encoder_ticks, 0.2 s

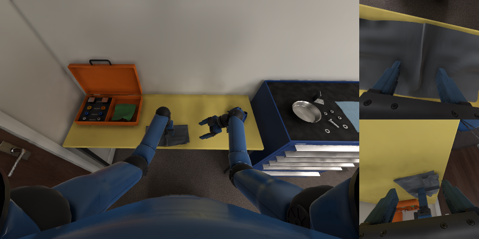R joints 9 17 70 43 -93 -98, 534 -137 83, 2 68 -73, -100 3 0, 86. L joints -16 22 61 0 -84 15, 548 85 23, 0 0 -100, 0 100 0, 70. Torso joints 774. Base. Head 0 57. Camera 100 0 887, 54 0 -84, 0 -100 0
2153,2240,2841,2533,994,931,86,1871,2304,2746,2049,1098,2223,70,774,0,0,2048,2048,2701

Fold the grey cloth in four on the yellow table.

2153,2240,2841,2533,994,931,86,1871,2305,2741,2049,1102,2223,70,774,0,0,2048,2048,2701
